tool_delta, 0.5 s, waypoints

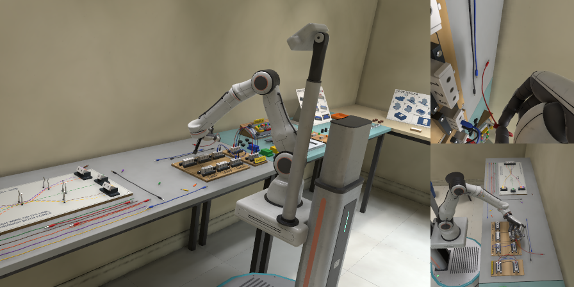R 83 664 2158, 73 37 57, -61 0 79, 0, tips 24 55 154, 26 76 156, 9 64 89, -14 61 79, -32 59 72. Base. Camera 785, 4 31 95, 99 -12 0

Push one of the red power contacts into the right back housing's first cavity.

R529490513501500500500t501510495i502489494m500498502r500500500l501500500 B500500500
